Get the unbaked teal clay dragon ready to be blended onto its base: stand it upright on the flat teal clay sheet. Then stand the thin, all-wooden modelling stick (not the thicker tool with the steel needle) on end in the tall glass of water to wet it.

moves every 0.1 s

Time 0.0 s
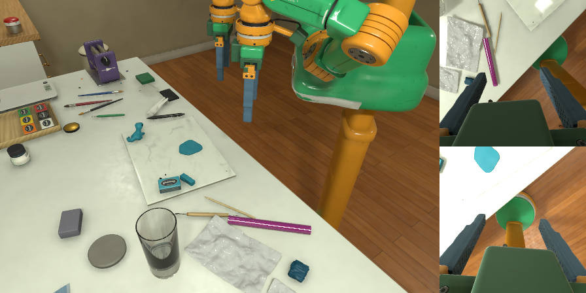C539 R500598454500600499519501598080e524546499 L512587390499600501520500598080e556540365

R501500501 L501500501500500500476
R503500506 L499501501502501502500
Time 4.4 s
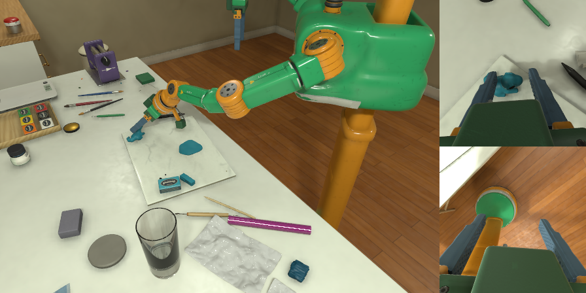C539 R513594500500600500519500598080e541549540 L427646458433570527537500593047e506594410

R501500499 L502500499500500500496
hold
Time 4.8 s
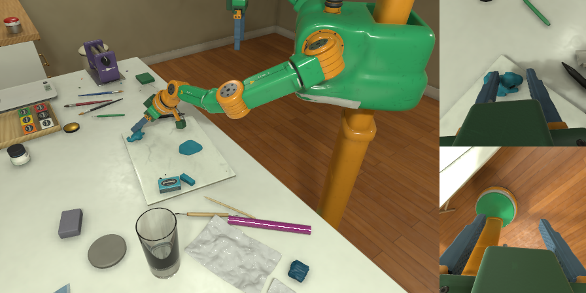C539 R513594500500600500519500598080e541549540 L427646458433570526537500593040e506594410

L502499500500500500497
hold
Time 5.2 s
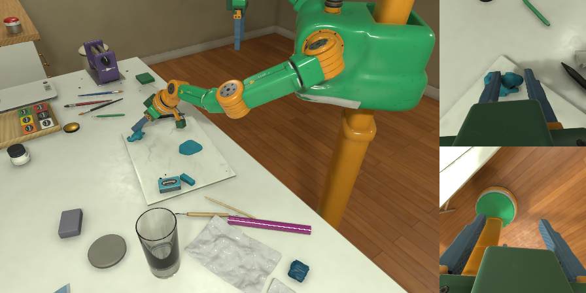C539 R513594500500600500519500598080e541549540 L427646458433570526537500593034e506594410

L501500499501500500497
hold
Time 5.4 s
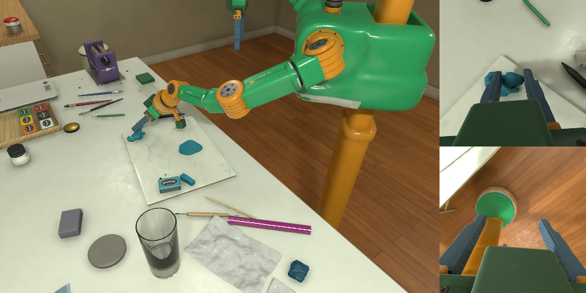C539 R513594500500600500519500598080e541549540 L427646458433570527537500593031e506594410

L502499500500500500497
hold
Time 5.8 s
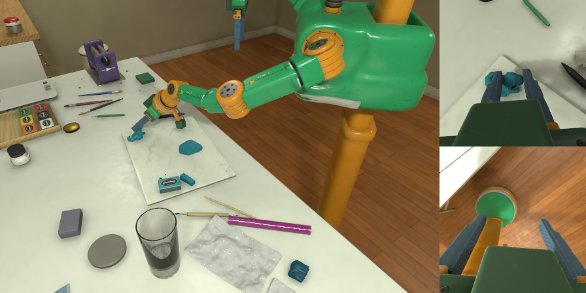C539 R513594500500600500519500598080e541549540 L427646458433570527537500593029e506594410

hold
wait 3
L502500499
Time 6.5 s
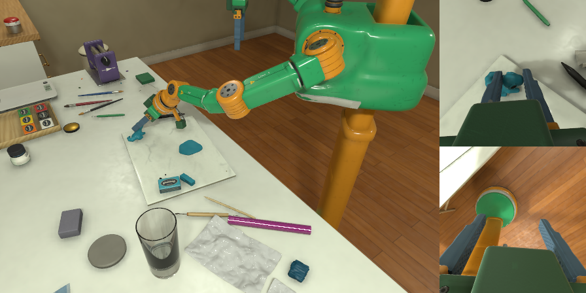C539 R513594500500600500519500598080e541549540 L427646458433570527537500593029e506594410

L502488499
L505476499
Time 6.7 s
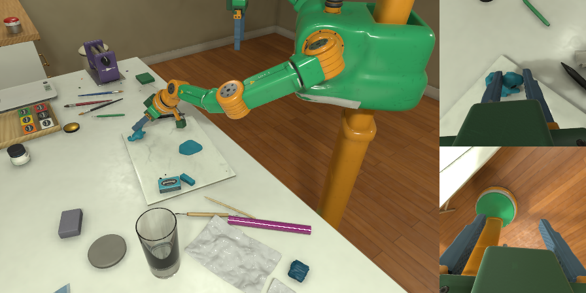C539 R513594500500600499519500598080e541549540 L427645458433570527537500593029e506593409

L519477494
L535483488
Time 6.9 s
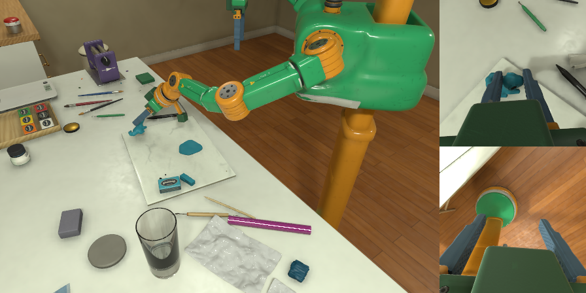C539 R513594500500600499519501598080e541549540 L431639457434570527537500593029e506592404

L544490484e511502461
L548496483e514502464
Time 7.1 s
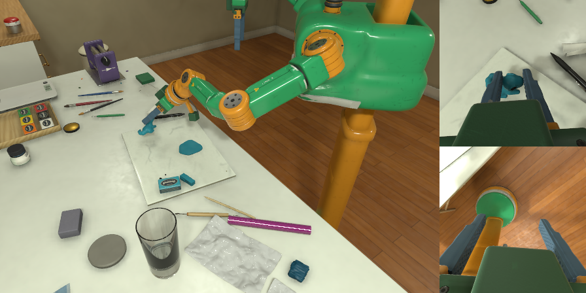C539 R513594499500600499519501598080e541549540 L440637453433569527537500593029e508593395

L549500484500501500500e516503468
L549500484e517502472
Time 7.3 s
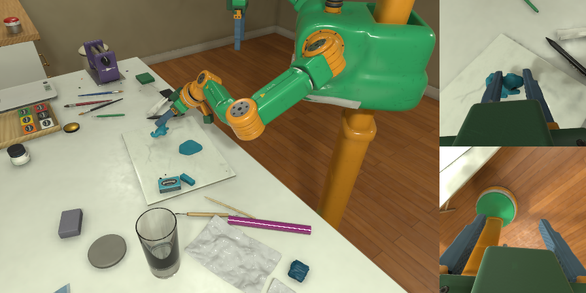C539 R513594499500600499519501598080e541549540 L451637450433569527538500593029e512594387

L550500484e518501474
L548502484e518501478
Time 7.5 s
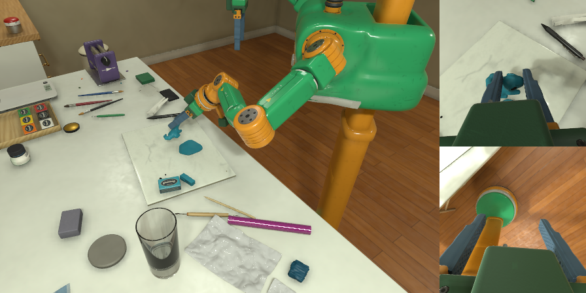C539 R513594499500600499519501598080e541549540 L462636446433569528538500592029e517594381

L537512488e516505485
L525522492e513508492
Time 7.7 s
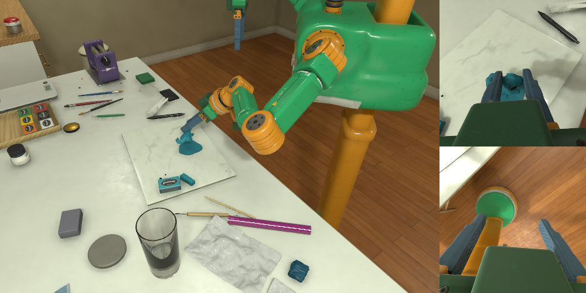C539 R513594499500600499519501598080e541549540 L471639443433569527538500592029e520595377

L513521497e508507497
L504514499e503504500
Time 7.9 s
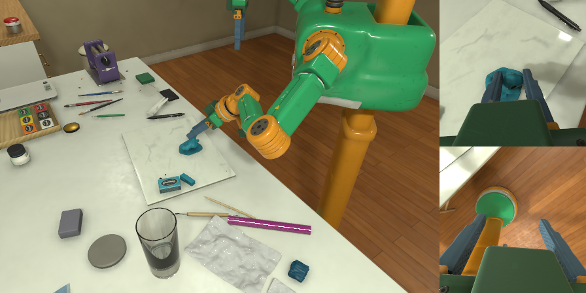C539 R513594499500600499519500598080e541549540 L474644442433569527538500592029e523597377

L501507500
L502502500500500500500
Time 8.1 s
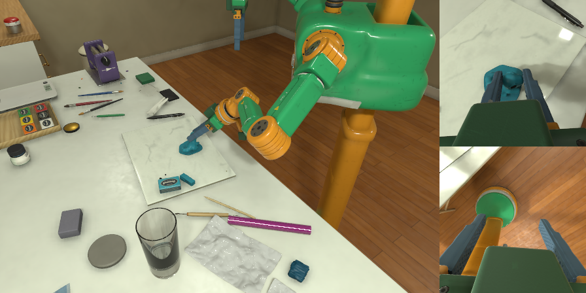C539 R513594499500600500519500598080e541549540 L474645442433569527538500592029e523597377

L502500500
hold
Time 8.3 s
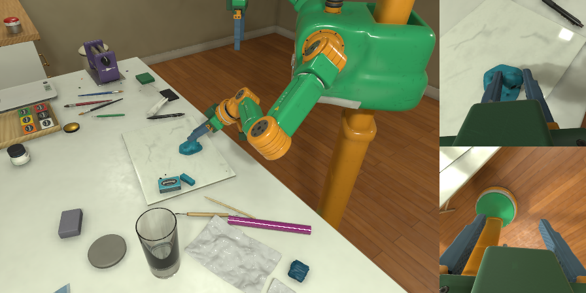C539 R513594499500600500519500598080e541549540 L474645442433569527538500592029e523597377

hold
hold
L500499500
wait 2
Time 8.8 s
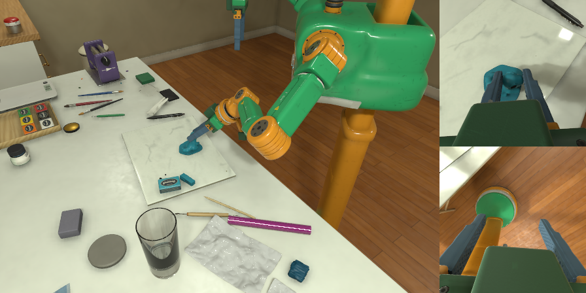C539 R513594499500600500519500598080e541549540 L474645442433569527538500592029e523597377

hold
L500500500500500500516
hold
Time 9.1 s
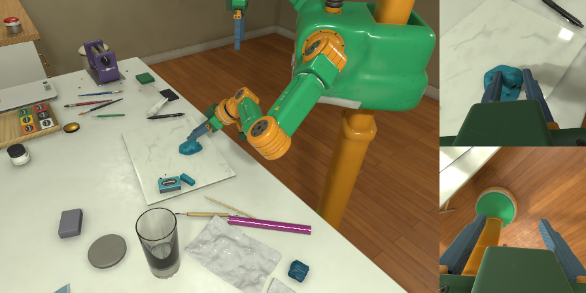C539 R513594499500600500519500598080e541549540 L474645442434570527538500592029e523597377

hold
hold
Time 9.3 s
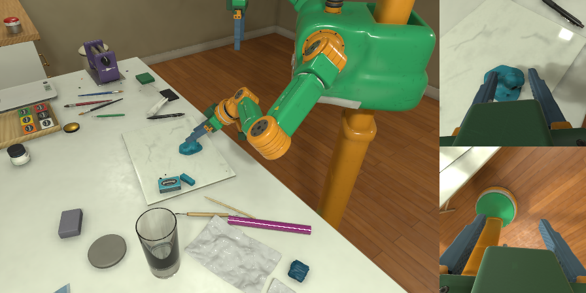C539 R513594499500600500519500598080e541549540 L474645442434570527538500592045e523597377

L502495500
L502486500
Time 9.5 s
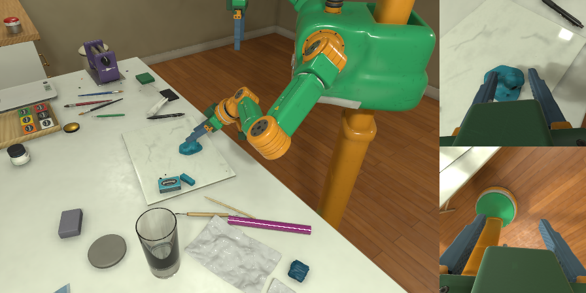C539 R513594499500600500519500598080e541549540 L474645442434570527538500592045e523597377

L501474499499500498500
L500463499497500494500
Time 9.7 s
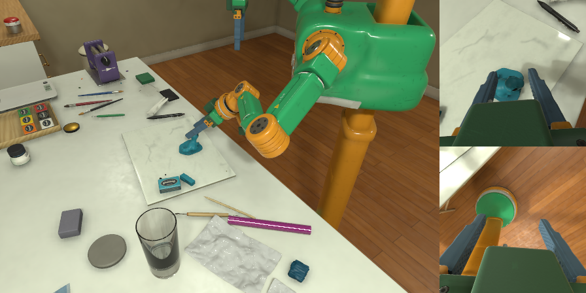C539 R513594499500600500519500598080e541549540 L474639442435571527538500592045e521595376

L503467492494501488483
L507483479490502482500
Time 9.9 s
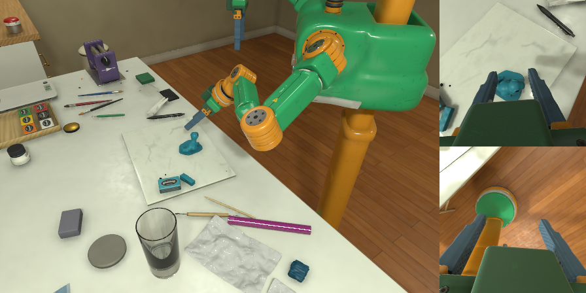C539 R513594499500600500519500598080e541549540 L474631441441577524539500592037e518590376

L510498465488502477500
L512508456488501475500
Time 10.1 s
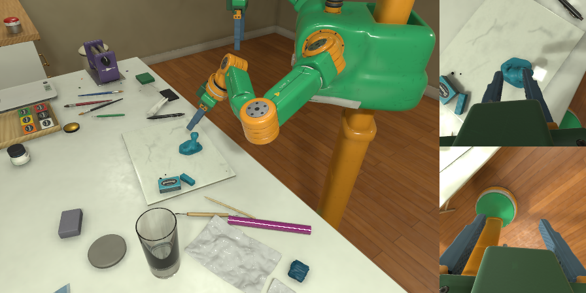C539 R513594500500600499519501598080e541549540 L476630434456588518541502591028e517585375

L513513452488501475500
L514513451488501475500
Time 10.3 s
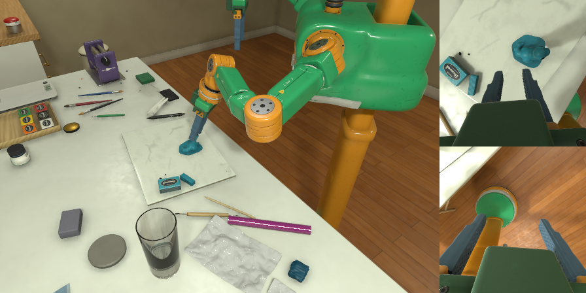C539 R513594499500600500519500598080e541549540 L479633423473596511542502591028e519582372

L514512451487501475500
L514512451487502475500
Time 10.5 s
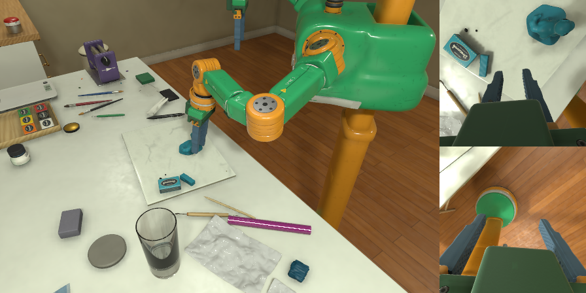C539 R513594499500600500519500598080e541549540 L481635415487599505543501590028e519581372

L514511451487502476500
L514510452487502476500
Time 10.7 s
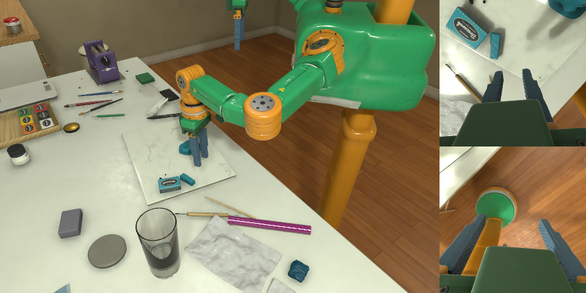C539 R513594499500600500519500598080e541549540 L484638402510599494545501589028e518581373

L513514457486502476500
L511520466486501476500
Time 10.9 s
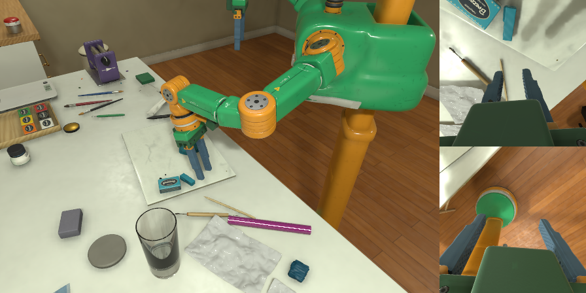C539 R513594499500600500519500598080e541549540 L486640394523597488546500589028e515582376

L509522477488501479500
L506520490491502486500
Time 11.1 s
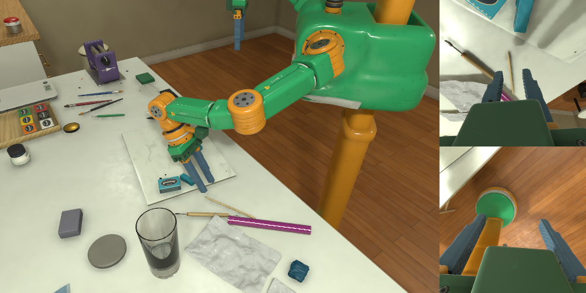C539 R513594499500600500519500598080e541549540 L489647387544587478547498588028e510585384

L504515497494501493500
hold
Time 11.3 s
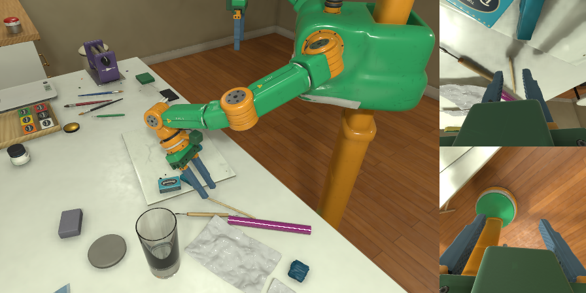C539 R513594499500600500519500598080e541549540 L489650386549584475548499588028e508587390

hold
hold
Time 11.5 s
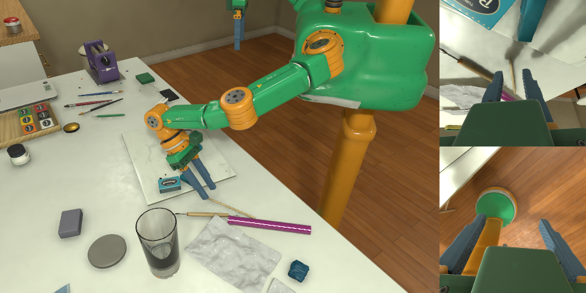C539 R513594499500600500519500598080e541549540 L489650386549583474548500588028e508587390

L501501500
hold
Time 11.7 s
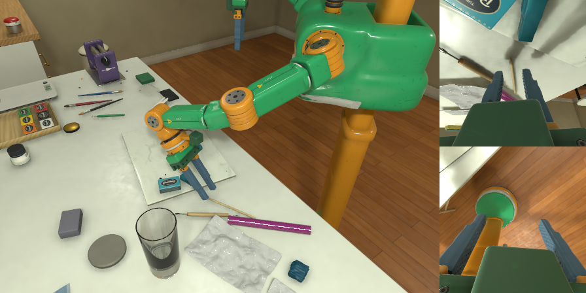C539 R513594499500600500519500598080e541549540 L489651386549583474548500588028e508587390

hold
hold
hold
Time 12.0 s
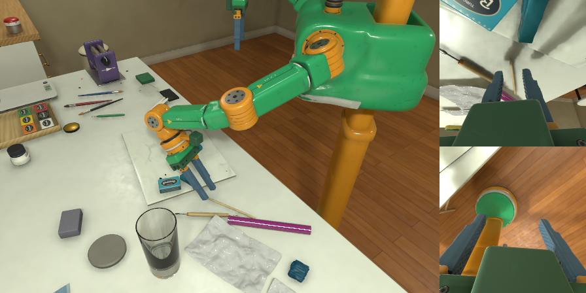C539 R513594499500600500519500598080e541549540 L489651386549583473548500588028e508587390

L503499500
hold
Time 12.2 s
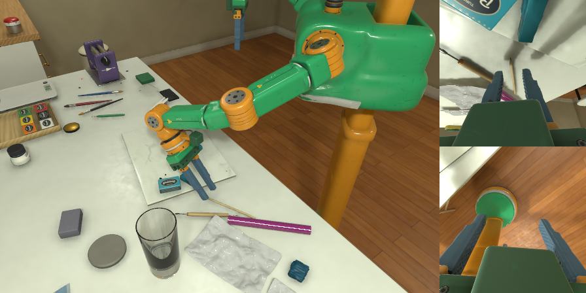C539 R513594499500600500519500598080e541549540 L489651386549583473548500588028e508587389

hold
hold
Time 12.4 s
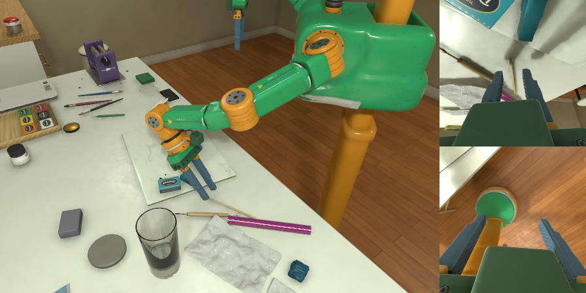C539 R513594499500600500519500598080e541549540 L490651386549583474548500588028e508587389

L501501501500501500494
L502503500
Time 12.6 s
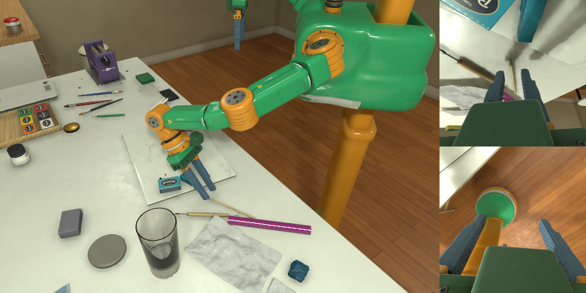C539 R513594499500600500519500598080e541549540 L490651386549583473548500588022e508587390

L503504500
L502504499500500499500
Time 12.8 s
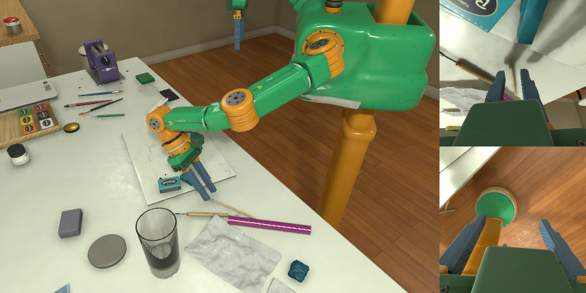C539 R513594499500600500519500598080e541549540 L490652386549583473548500588022e508588389

L502504499
L502504500
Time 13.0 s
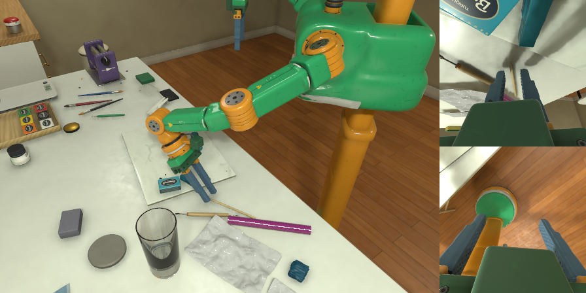C539 R513594499500600500519500598080e541549540 L490653386550583473548499588022e508588391

L501504501
L501503500
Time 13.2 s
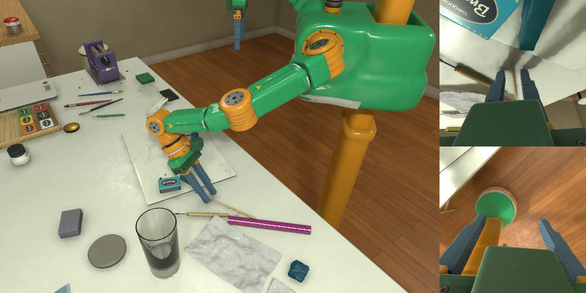C539 R513594499500600500519500598080e541549540 L490654386550583473548499588022e508589391

L502503500
L502503500
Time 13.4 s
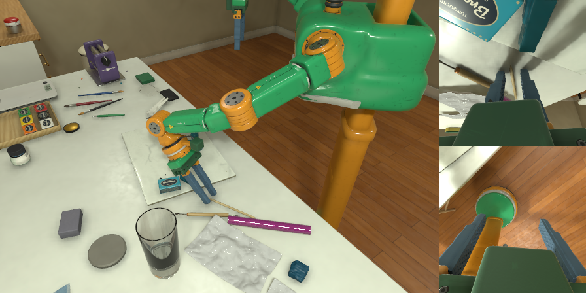C539 R513594499500600500519500598080e541549540 L490655386549583473548500588022e508589392

L502499500
hold
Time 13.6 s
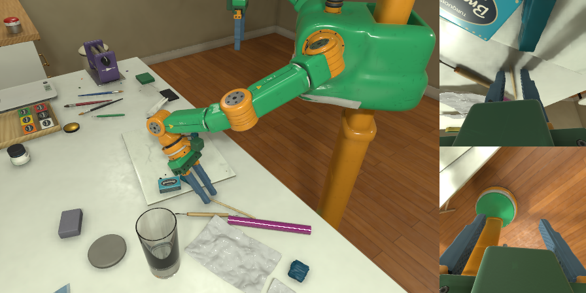C539 R513594499500600500519500598080e541549540 L490654386549583473548500587022e508589391

L501500500
hold
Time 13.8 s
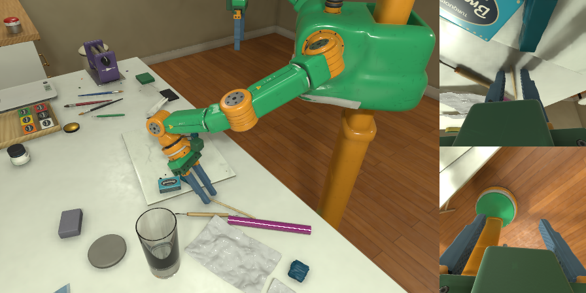C539 R513594499500600500519500598080e541549540 L490655386550583473548500588022e508589391

hold
hold
L502500500500500500478
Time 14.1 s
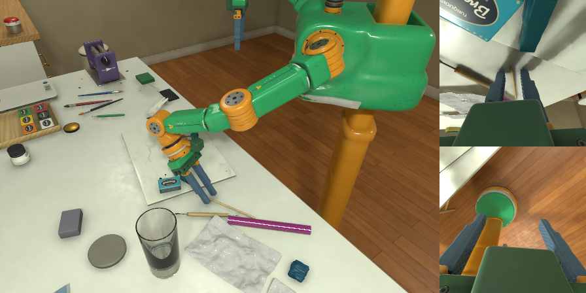C539 R513594499500600500519500598080e541549540 L490655386549583473548500588022e508589392

hold
hold
